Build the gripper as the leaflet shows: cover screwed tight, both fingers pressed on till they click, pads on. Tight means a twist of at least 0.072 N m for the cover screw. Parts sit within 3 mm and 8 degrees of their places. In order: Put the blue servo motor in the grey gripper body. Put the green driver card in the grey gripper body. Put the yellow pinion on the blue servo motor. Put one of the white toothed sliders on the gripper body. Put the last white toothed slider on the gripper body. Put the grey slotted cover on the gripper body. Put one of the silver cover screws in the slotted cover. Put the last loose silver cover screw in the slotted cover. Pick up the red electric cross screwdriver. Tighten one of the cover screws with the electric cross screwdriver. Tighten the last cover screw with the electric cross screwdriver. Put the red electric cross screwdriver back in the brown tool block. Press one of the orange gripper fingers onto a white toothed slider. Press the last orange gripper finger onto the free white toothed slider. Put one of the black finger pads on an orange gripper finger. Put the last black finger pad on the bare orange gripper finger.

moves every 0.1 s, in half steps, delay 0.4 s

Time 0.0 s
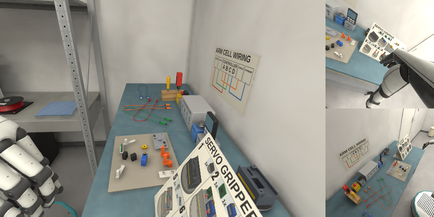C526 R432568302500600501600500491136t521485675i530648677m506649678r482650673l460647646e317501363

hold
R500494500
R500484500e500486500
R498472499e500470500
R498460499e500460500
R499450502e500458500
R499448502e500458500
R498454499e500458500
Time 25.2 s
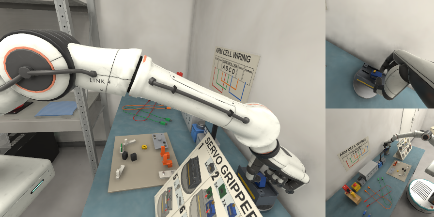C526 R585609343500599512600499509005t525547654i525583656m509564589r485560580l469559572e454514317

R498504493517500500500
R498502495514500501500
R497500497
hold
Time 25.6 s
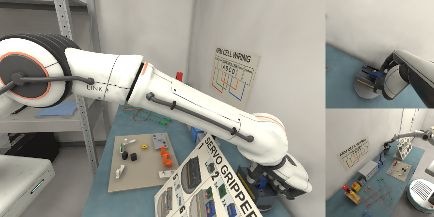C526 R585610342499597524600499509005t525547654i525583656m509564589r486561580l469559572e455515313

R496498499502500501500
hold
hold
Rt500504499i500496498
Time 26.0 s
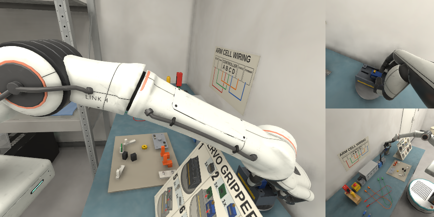C526 R585611342498594533600499509005t525547654i526583656m509564589r486561579l469559572e456517311

Rt500500501i500499500
Rt500499500i500501500
Rt500498499i500502500
Rt500498499i500502500
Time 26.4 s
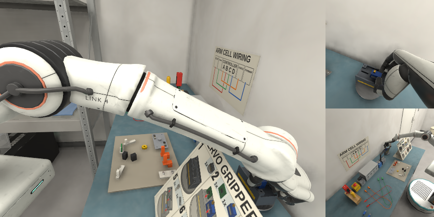C526 R585611342498594534600499509005t525547654i526583656m509564589r486561579l469559572e456517310

Rt500497499i500503499
Rt500498500i500504500m500499503r500499502l500499502
Rt500499500m500499508
Ri499502500m500497510r500497509l501497507
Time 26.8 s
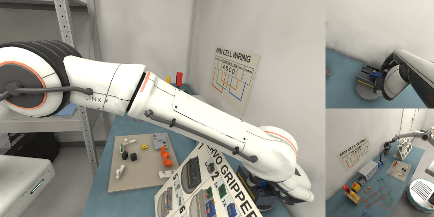C526 R585611342498594534600499509008t524545655i526585657m509564589r486561579l469559572e456517310

Rm500499510r500499506l501499505
Rm500500507r500499504l501499504
Rm500500503r500500503l501500502
Rm500501503l500500502
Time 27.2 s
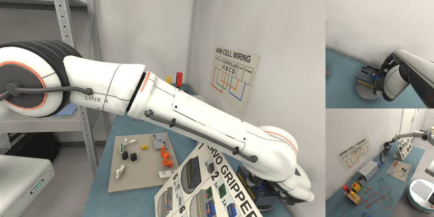C526 R585611342498594534600499509011t524543654i526589656m509563592r486560581l468558574e456517310

Rr500500503l500500502
Rr500500503l500500502
R498486499t500505500i500496500m500500502r500499504l501499504
R497464501
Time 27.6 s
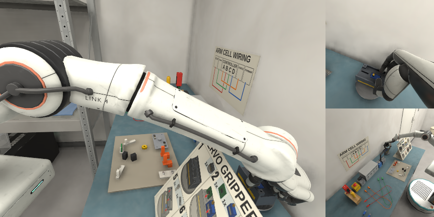C526 R585611342498594534600499509011t524543654i525590656m509561603r486558588l469556580e456517310

R490444513i500495500r500499502
R481434533498500499500t500498500i500499500
R472434556496500499500t501502499i501496498m500500498r500500499l501500499
R467438569494498500500t500499500i500499500m499500500r500500501l501500500
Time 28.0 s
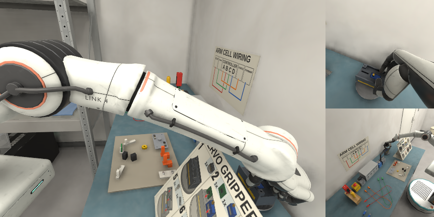C526 R585609342498594534600499509008t524545654i525588656m509562605r486558592l469556583e455516310

R454444574493498502500t500501500i500498500r500501500
R439454573491498501500t501506498i501494498m500500497r500501497l500501497
R426472561491496501500t500501500i500499500m500501500r499500500l500500501
R414486554493496502500t500504499i500496499m500500498r500500498l500500498
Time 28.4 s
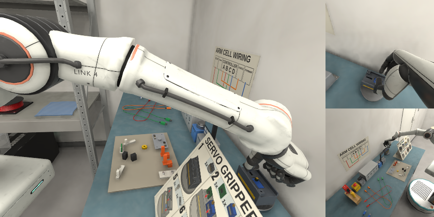C526 R582597349499594533600498509006t524547654i525586656m509562605r486557593l470555584e451508314

R405498544493496502500t499498502i499503502m500500503r500499502l500499502
R401504539493496502500m500500502r500500501
R401510532493498502500
R401514528491498501500i500501500
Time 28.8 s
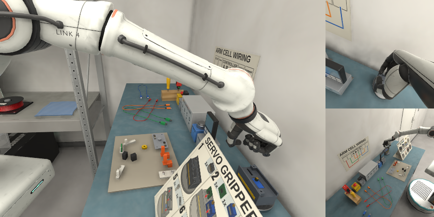C526 R570588364499596528599499510000t525551653i526581655m509561603r486558592l470556583e441496321

R402518524491496501500
R401520521492496503500
R399522521492498503500
R404522520493498502500
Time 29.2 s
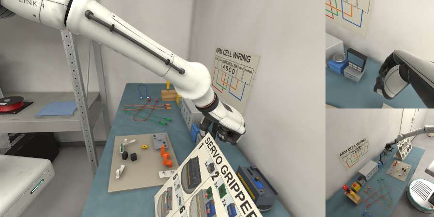C526 R549589373499597523599498511002t524549654i525584657m509561605r486557593l470555585e427484324

R401522521491498501500
R401522521491498501500
R401522521493498502500
R401522521493498502500
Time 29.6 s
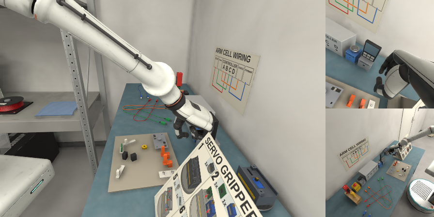C526 R527593378499599517599499513003t524549655i525585657m509562605r486557594l470555585e414476325

R399524523491498501500
R401526523491498501500
R401526521493498502500
R399528521493498502500
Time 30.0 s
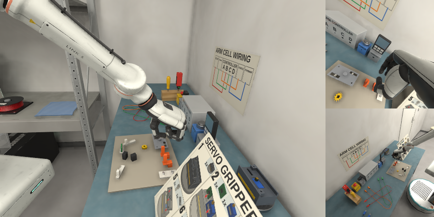C526 R506598383499599512599499515003t524549655i525585657m509562605r486557594l470555585e403472325

R404528520493498502500
R406532521495498502500
R418532517497498503500
R430534513497498503500
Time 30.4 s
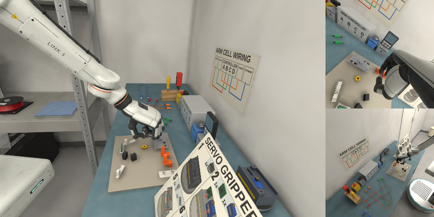C526 R484603388500600506599499516003t524549655i525585657m509562605r486557594l470555585e394469325

R453532510
R473532504
R487522499
R496510499
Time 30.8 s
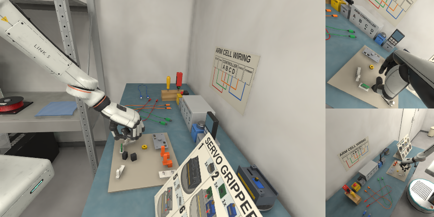C526 R462610393501600501598499517003t524549655i525585657m509562605r486557594l470555585e389469328

hold
hold
hold
hold
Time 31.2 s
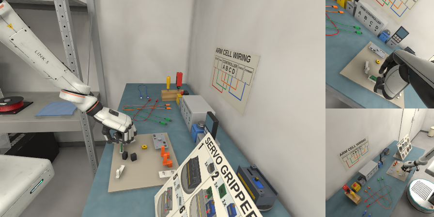C526 R457616394500600500598500518003t524549655i525585657m509562605r486557594l470555585e390469331

hold
R501500498
hold
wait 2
R499512497
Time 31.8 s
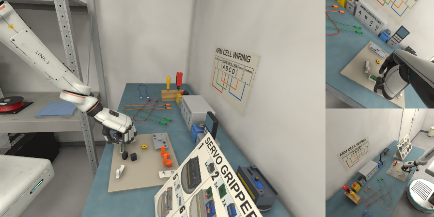C526 R457616394499600500598501518003t524549655i525585657m509562605r486557594l470555585e390470331

R500526496
R500530496
R499522497500500500500
R499512497
hold
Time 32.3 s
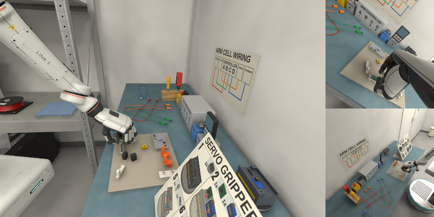C526 R457617394499600500598501518003t524549655i525585657m509562605r486557594l470555585e391470332

hold
Rt500503500i500497500
Rt500505500i500495500
Rt500505500
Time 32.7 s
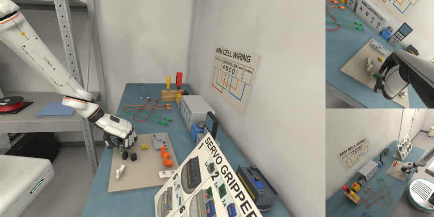C526 R457623394499600500598501518003t524549655i525585657m509562605r486557594l470555585e394472336

Rt500504500i501495500
Rt500503500i501495500
Rt500503500i501495500
Rt500499499i500499499
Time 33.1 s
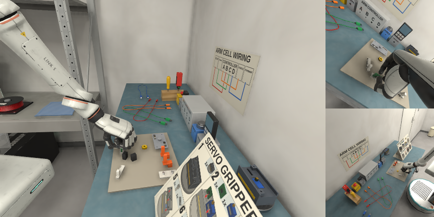C526 R457623394499600500598501518000t524552655i526582657m509562605r486557594l470555585e394472336

Rt500501498i500498498m500500499r500500499l501501499
Rt501504497i501496497m500500496r500500496l501501496
Rt501506497i501495497m500500495
Rt501505498m500500495r500500496l501501496
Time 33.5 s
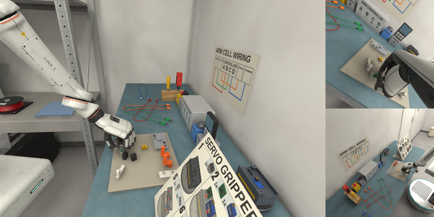C526 R457623394499600500598501518000t524555655i527578658m509562605r486557594l470555585e394472336

Rm500500495r500500496l501501496
Rm500500496r500501496
Rt501505498m500500496r500501496l500501497
Rm500500496r500501496l500501497
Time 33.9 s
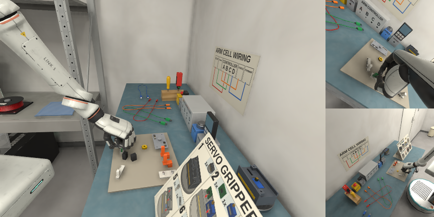C526 R457623394499600500598501518000t525555654i527577656m509562601r486557590l470556581e394472336

R501496498
R501482498m500500496r500501496l500501497
R503468497
R513452494m500501497r499501497l500501498
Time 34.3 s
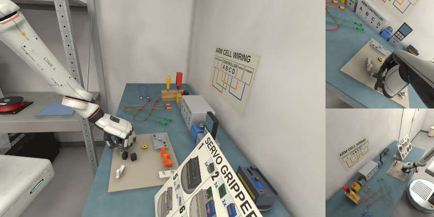C526 R457623394499600500598501518000t525555654i527577656m509562596r486558585l470558577e394472336

R529444492
R555444487499500502500m500502498r499502499
R578450483
R593462483500502500500
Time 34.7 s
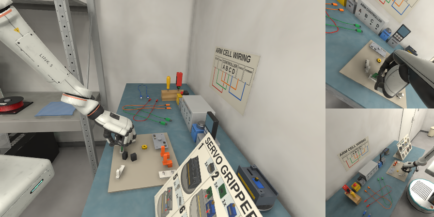C526 R458618393499600500598501518000t525556654i527577656m509562591r486559581l469559573e392470333

R596472480
R599480479498502499500
R599486479499504497500
R602490480
